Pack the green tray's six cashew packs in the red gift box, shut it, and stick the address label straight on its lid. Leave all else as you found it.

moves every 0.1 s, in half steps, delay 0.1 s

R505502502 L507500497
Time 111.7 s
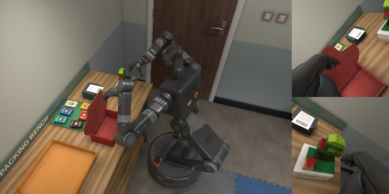C545 R487783598499600503420498559096t515488623i521606624m504606625r487607622l472604602e553738647 L456766504497600498582501443096t515512623i521394624m504394625r487393622l472396602e483778438

hold
Li501500500r500511501l500502501
Li502500500m501500500r500542494l502524507
Li502500500m502500500r502564467l506554496
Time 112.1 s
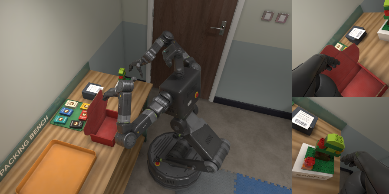C545 R487783598499600502420498559096t515488623i521606624m504606625r487607622l472604602e553738647 L456765504498600498582501442096t515512623i522394624m504394625r488400622l472397603e483777438

Lr503552448l507562468
Lr502523454l504539454
Li501500500r501504475l502513465
Ll500500484
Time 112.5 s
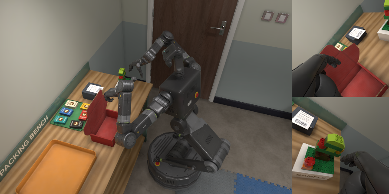C545 R487783598499600502420498559096t515488623i521606624m504606625r487607622l472604602e553738647 L456765504498600498582501442096t515512623i523394624m506394625r490460571l478462570e483777438

Lr500500498l501500497
Lr500500498l501500498
Ri501500500r500489501l500498501 Ll501500498
Ri502500500m501500500r500458494l502476507 Lr500500499
Rm502500500r502436467l506446496
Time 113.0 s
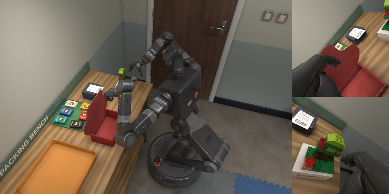C545 R487783598499600502420498559096t515488623i521606624m504606625r487605622l472604602e553738647 L456765504498600498582501442096t515512623i524395624m506394625r490460566l479462562e483777438

Ri502500500m502500500r503448447l507438468 Ll500499499
Rr502475456l504461454
Rl502488462
hold
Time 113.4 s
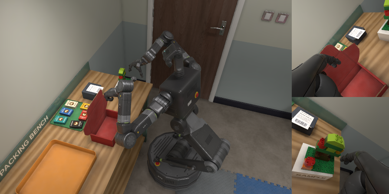C545 R487783598499600502420498559096t515488623i524605624m506606625r490539575l478538577e553738647 L456765504498600498582501442096t515512623i524395624m506394625r490460566l479461560e483777438

Rr500501495l501501494
R507494495l500500498 L508492499
R508478493501500502500e497506503 L512476498e511444489
R508458493e504486500 L514458497503502501500e515426490
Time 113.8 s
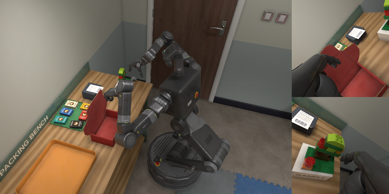C545 R487782598499600502420498559096t515488623i524605624m506606625r490540567l479539560e553737647 L456765504498600498582501442096t515512623i524395624m506394625r490460566l479461560e483777438

R508444493e507472497 L514444497e520410484
R507444495e507472497 L512442498e523398483
R503448497e506478498 L508446499e524394480
R501462497e500488500 L506460500499500498500e523408483
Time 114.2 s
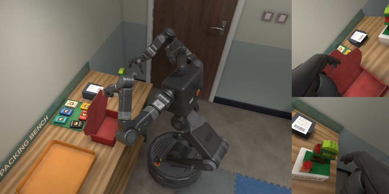C545 R488772597498600503420497559096t515488623i524605624m506606625r490540566l478539560e556728645 L457754504497600499581502442096t515512623i524395624m506394625r490460566l479461560e485767436

R501466497e500488500 L507466497497500497500e521410483
R501466497e500484500 L509466495e521410483
R504478499e499492503 L510480494497500497500e520424484
R504494499497500499500
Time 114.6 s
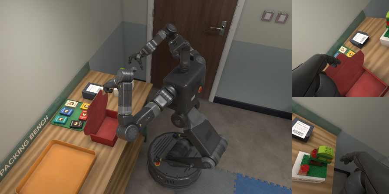C545 R488763598498600503420497559096t515488623i524605624m506606625r490540566l478539560e558720644 L457746504498600498582500443096t515512623i524395624m506394625r490460566l479461560e487757435

L510504494
hold
R504496494
hold
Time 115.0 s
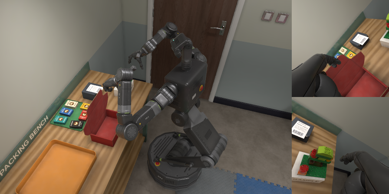C545 R487763598499600502420498559096t515488623i524605624m506606625r490540566l478539560e558718644 L456745505498600498582500442096t515512623i524395624m506394625r490460566l479461560e486756436

L515502488
hold
L511506489499500496500
L507508491
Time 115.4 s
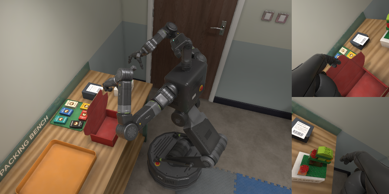C545 R488763598499600502420498559096t515488623i524605624m506606625r490540566l478539560e558718644 L456745504498600498582501442096t515512623i524395624m506394625r490460566l479461560e486756436

L504508494500500496500
L502506499505502496500e510466488
L500500504510502498500e499478498
L497492510515502501500e493484505
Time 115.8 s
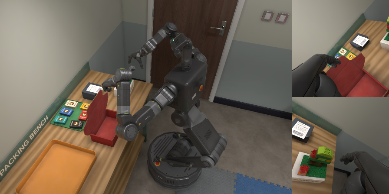C545 R487763598499600502420498559096t515488623i524605624m506606625r490540566l478539560e558718644 L454745506499600504581503442096t515512623i524395624m506394625r490460566l479461560e483760439

L497492510513502501500e490488508
L494490517515504501500e480496520
L491488523516504502500e475496529
L491494531513504499500e470496533
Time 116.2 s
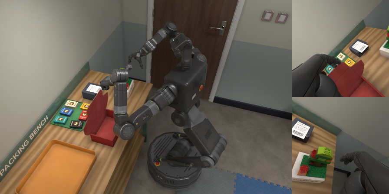C545 R487763598499600502420498559096t515488623i524605624m506606625r490540566l478539560e558718644 L451745511502599510581505441096t515512623i524395624m506394625r490460566l479461560e481761442

L490496536511506500500e473484530
L492474535513506506500e486454509
L493482548510508505500e466468539
L495480553507508506500e433496581
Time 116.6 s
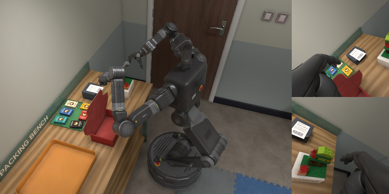C545 R487763598499600502420498559096t515488623i524605624m506606625r490540566l478539560e558718644 L448742521503599516578508438096t515512623i524394624m506394625r490460566l479461560e482754440

L496478563505510507500e416504605
L499470560504508509500e429490595
L504468554501508508500e441480587
L508464548500506511500e450472581
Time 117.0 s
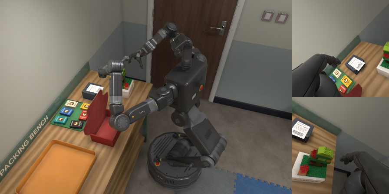C545 R487763598499600502420498559096t515488623i524605624m506606625r490540566l478539560e558718644 L446737534499598519573513433096t515512623i524394624m506394625r490460566l479461560e473749451

L510462543498506511500e459468571
L511464539498504511500e466464567
L509468535497502510500e470466561
L509472529499502509500e475472557
